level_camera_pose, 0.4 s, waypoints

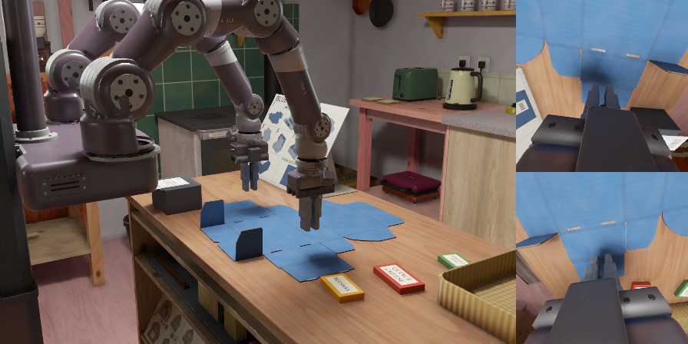R 111 437 1147, -1 100 0, 89 1 46, 12. L -28 436 1444, -1 100 0, -91 -1 -41, 13. Base. Camera 516, 0 26 96, 100 1 0
R528609537499600500589501546012 L493609611499600500409499459013 B500500500

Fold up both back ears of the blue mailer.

R549617537500600500587500549012 L506617627500600501408500462013
